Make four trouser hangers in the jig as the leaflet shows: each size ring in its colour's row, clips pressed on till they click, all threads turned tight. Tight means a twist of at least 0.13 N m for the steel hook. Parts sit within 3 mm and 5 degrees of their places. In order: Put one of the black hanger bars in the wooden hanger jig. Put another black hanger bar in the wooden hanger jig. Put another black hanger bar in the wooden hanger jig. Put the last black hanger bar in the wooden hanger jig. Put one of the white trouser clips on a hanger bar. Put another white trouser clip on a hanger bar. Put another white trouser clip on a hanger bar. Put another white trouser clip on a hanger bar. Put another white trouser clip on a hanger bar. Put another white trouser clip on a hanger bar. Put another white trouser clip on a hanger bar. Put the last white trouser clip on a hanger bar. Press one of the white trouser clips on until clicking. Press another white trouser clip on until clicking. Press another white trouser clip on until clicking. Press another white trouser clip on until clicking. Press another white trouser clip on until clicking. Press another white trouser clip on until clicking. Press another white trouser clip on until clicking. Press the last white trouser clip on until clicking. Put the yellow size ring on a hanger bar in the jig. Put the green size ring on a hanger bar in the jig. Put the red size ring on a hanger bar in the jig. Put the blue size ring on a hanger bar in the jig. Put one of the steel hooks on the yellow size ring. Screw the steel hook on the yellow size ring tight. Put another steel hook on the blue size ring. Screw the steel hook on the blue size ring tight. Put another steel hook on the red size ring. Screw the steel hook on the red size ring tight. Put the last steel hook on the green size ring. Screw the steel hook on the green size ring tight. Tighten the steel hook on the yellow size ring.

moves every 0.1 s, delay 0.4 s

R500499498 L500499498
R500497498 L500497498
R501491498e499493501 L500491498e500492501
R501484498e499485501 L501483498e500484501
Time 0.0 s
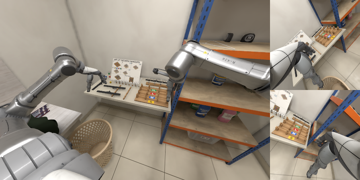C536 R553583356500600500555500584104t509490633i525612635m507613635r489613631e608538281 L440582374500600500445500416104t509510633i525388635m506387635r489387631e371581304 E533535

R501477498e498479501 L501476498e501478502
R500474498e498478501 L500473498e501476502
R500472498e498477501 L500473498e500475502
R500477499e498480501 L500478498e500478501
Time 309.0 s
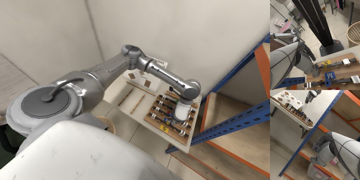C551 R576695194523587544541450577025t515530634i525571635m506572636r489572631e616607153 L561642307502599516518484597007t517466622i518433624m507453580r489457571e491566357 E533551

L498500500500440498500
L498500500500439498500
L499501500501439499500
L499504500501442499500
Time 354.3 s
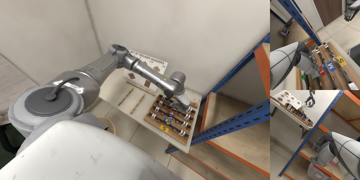C551 R576695194523587544541451577025t515530634i525571635m506572636r489572631e616606153 L570642322485599506409484539006t517465622i518433624m507453580r489457571e474570361 E533551

L498502499501533500500
L498499499500550500500
L499499499500557500500
L500498499499557499500
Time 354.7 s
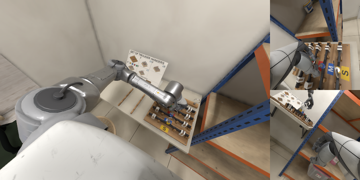C551 R576695194523587544541451577025t515530634i525571635m506572636r489572631e616606153 L570647322485599497402485484006t517465622i518433624m507453580r489457571e471587356 E533551

L500497498499556499500t500501501
L499497498500557500500
L498498497500558500500
L498498497499560501500
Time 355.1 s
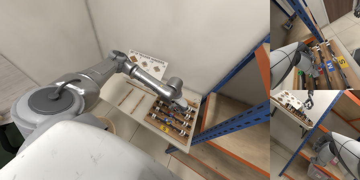C551 R576695194523587544541450577025t515530634i525571635m506572636r489572631e616606153 L570648322486599508412484545006t517465622i518433624m507453580r489457571e476572360 E533551

L498498497499561501500
L498498498500561501500e541502480
L497499498501562501500
L497499498501562501500e534493481
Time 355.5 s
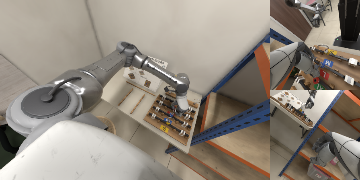C551 R576695194523587544541451577025t515530634i525571635m506572636r489572631e616606153 L570648322497599516474484595007t517466623i518433624m507453580r489457571e489564358 E533551

L497499499501561501500e533486482
L498498500501561500500e525484486
L498498500501557500500t500500499
L498499500501545501500
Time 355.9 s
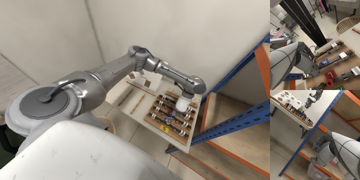C551 R576695194523587544541451577025t515530634i525571635m506572636r489572631e616606153 L570648322510599512558485580007t517466623i518433624m507453580r489457571e503565351 E533551

L498499500501531501500e508493495
L498499500501515500500
hold
hold
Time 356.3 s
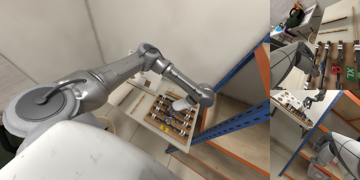C551 R576695194523587544541451576025t515530634i525571635m506572636r489572631e616607153 L570648321516599500598484507007t517466623i518433624m507453580r489457571e513560346 E533551

L498496499500488500500
L499493499500474500500t500499500
L499489499500458500500e495500504
L499487499500446500500e489501508
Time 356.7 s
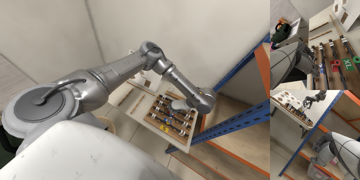C551 R576695194523587544541451577025t515530634i525571635m506572636r489572631e616606153 L570648321515599497597485479007t517466622i518433624m507453580r489457571e515558345 E533551

L500487499499440500500e483500512
L500489500499439500500e477500515
L500493501499440500500e471501517
L500497500499440499500e467501518
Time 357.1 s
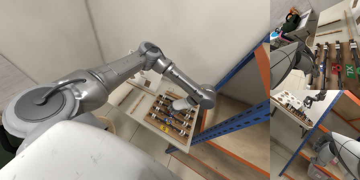C551 R576695194523587544541450577025t515530634i525571635m506572636r489572631e616606153 L570646321515599503598485514006t517465622i518433624m507453580r489457571e513558346 E533551

L499499500499440499500
L499499501499440499500
L499499501500441499500e465490515
L499499501500443499500
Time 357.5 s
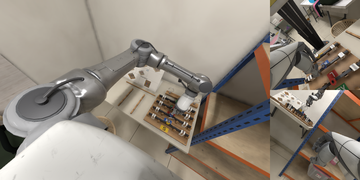C551 R576695194523587544541450577025t515530634i525571635m506572636r489572631e616607153 L570641322507599514551485585006t517465622i518433624m507453580r489457571e503558352 E533551

L499499500499447499500e472497509
L498500499499449498500e465530506
L498501500500449498500e464552501
L497502501500446498500
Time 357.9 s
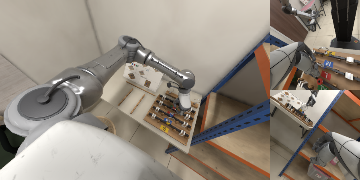C551 R576695194523587544541451577025t515530634i525571635m506572636r489572631e616606153 L570641322494599515467484593006t517465622i518433624m507453580r489457571e489556359 E533551

L498506501500447498500
L499515500501456499500
L500518499501475499500
L499512499501502499500
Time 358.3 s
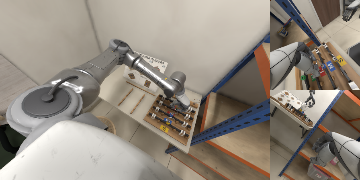C551 R576695194523587544541450577025t515530634i525571635m506572636r489572631e616607153 L570642322485599506411484543006t517465622i518433624m507453580r489457571e476565362 E533551

L499504499501527499500
L498500499501546500500
L499498499500555500500
L500497499500554499500
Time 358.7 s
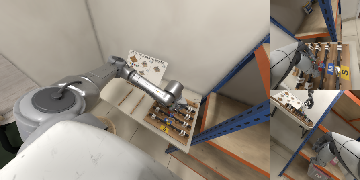C551 R576695194523587544541451577025t515530634i525571635m506572636r489572631e616607153 L570647322485599497402485484006t517465622i518433624m507453580r489457571e472583357 E533551

L500497499500552499500t500501501
L499498498500553500500
L498498497499554500500
L498498497499557501500
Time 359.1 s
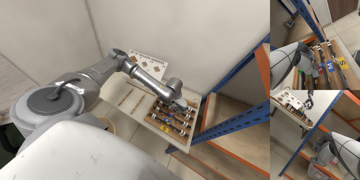C551 R576695194523587544541450577025t515530634i525571635m506572636r489572631e616607153 L570649322486599506410484540006t517465622i518433624m507453580r489457571e476570360 E533551

L498498497500560501500
L498498497500561501500
L497498498500561501500t500500499e539501480
L497499499500561501500
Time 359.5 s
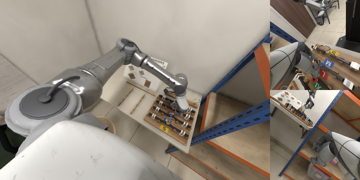C551 R576696194523587544541450576025t515530634i525571635m506572636r489572631e616607153 L570648322495599515463485592007t517466623i518433624m507453580r489457571e488561359 E533551

L497498499501561500500e532493482
L497498499501562500500
L497498500501561501500
L498499500501552501500t500499500e515492490
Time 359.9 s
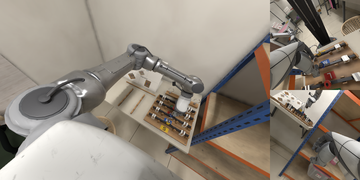C551 R576695194523587544541451577025t515530634i525571635m506572636r489572631e616607153 L570648322508599513547485587007t517466623i518433624m507453580r489457571e502563352 E533551

L498499501501540500500
L498497500501516500500
L498494499501489500500
L499490499501465500500i499500499e496500503
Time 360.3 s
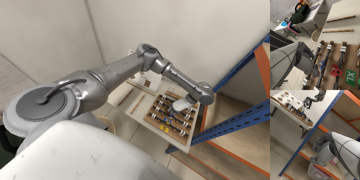C551 R576695194523587544541451577025t515530634i525571635m506572636r489572631e616606153 L569648321515599502597484518007t517466622i518433624m507453580r489457571e512561347 E533551

L499487499500449500500e491499507
L500486499499441500500i500500499e485500511
L500488500499439500500i500500501e479501514
L500493500499439500500e474500516
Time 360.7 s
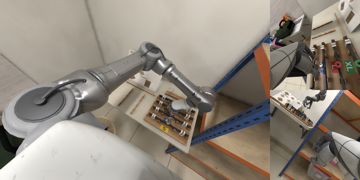C551 R576696194523587544541450576025t515530634i525571635m506572636r489572631e616607153 L570647321516599499599484493006t517465622i518433624m507453580r489457571e514559346 E533551

L499496500499440500500
L499498500499439499500
L499499501499439499500e464498517
L499500501499441499500
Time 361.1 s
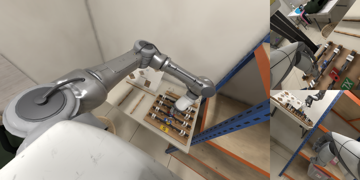C551 R576695194523587544541451577025t515530634i525571635m506572636r489572631e616607153 L570642322511599511573484567006t517465622i518433623m507453580r489457571e507558350 E533551

L499499501499443499500e471488512
L499499500499445499500
L498499499499448499500e468520507
L498500499500449498500e462550503
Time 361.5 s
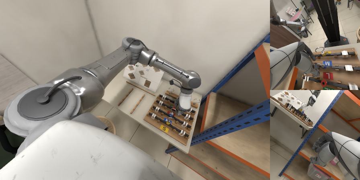C551 R576695194523587544541450577025t515530634i525571635m506572636r489572631e616606153 L570642322498599516494484599006t517465622i518433624m507453580r489457571e493557357 E533551

L497502501500446498500
L497504501500445498500
L499512500501454499500
L500519499501468499500
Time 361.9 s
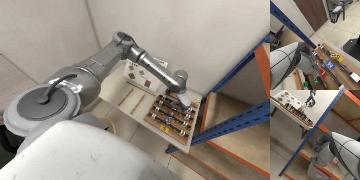C551 R576695194523587544541450576025t515530634i525571635m506572636r489572631e616606153 L570641322487599510424484563006t517465622i518433624m507453580r489457571e481557362 E533551

L500515499501493499500
L498506499501519499500
L498500499500541500500
L498499499500553500500
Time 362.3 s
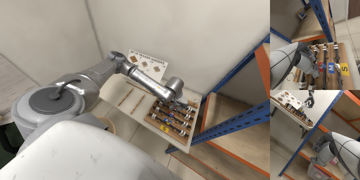C551 R577695194523587544541451577025t515530634i525571635m506572636r489572631e616606153 L570644322484599498401484495006t517465622i518433624m507453580r489457571e473578359 E533551

L499498499500555499500i500500499
L500498499499553499500t500501500e530459501
L500498499500552500500
L499497498500554500500i500501500
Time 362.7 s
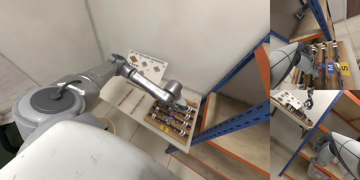C551 R576695194523587544541450577025t515530634i525571635m506572636r489572631e616607153 L570648322485599502402484514006t517465622i518433624m507453580r489457571e473576359 E533551

L498497497499556501500
L497498497499558501500t500500501
L497498497500561501500
L498499497500561501500e539500480
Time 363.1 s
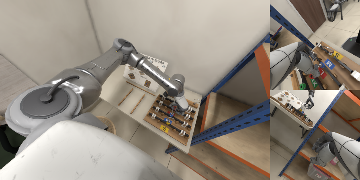C551 R576695194523587544541450577025t515530634i525571635m506572636r489572631e616606153 L570648322491599513441485579007t517466622i518433623m507453580r489457571e484560360 E533551

L498499498500561501500
L497498499501562501500
L497499499501562501500e527493483
L497499500501561500500e526484485
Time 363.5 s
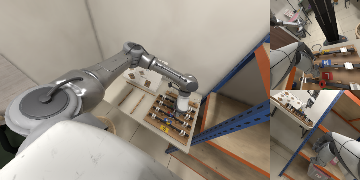C551 R576695194523587544541451577025t515530634i525571635m506572636r489572631e616606153 L570648322504599515520485597007t517466623i518433624m507453580r489457571e497563355 E533551

L497499500501555501500t500500499
L497498500501544501500
L498499499501529500500e508493495
L498499500501514500500
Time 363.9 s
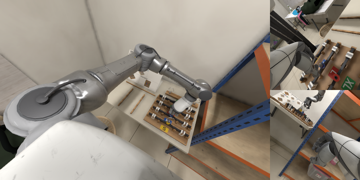C551 R576695194523587544541451577025t515530634i525571635m506572636r489572631e616606153 L570648322514599506588484544007t517466623i518433624m507453580r489457571e510561348 E533551

hold
hold
hold
L499496499500487500500
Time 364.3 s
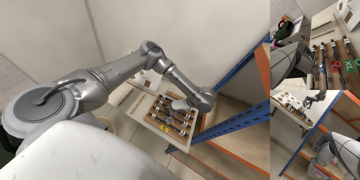C551 R576695194523587544541450577025t515530634i525571635m506572636r489572631e616607153 L569648321515599497597484482007t517466622i518433624m507453580r489457571e515557345 E533551

L499492499500473500500
L499489499500458500500
L499487499500446500500e488500509
L499488499499441500500e481499513
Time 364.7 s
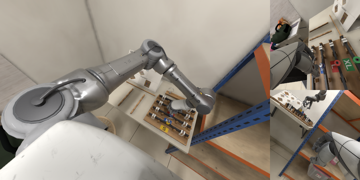C551 R576696194523587544541451577025t515530634i525571635m506572636r489572631e616607153 L569648321515599497597485481007t517466622i518433624m507453580r489457571e515556345 E533551

L500490500499440499500e476499516
L500494500499439499500e473499517
L500497500499439500500e470499517
L499498500499440500500
